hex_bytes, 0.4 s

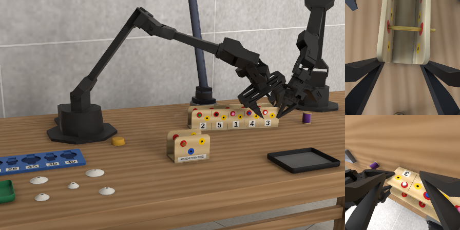R 311 328 1294, 39 80 44, -83 52 -20, 60. L 356 364 1384, -48 87 -11, -20 1 98, 60. Camera 404, 0 26 97, 100 -1 0

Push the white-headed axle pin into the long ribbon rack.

7E787B9598057F27F01618008008008008008003F0
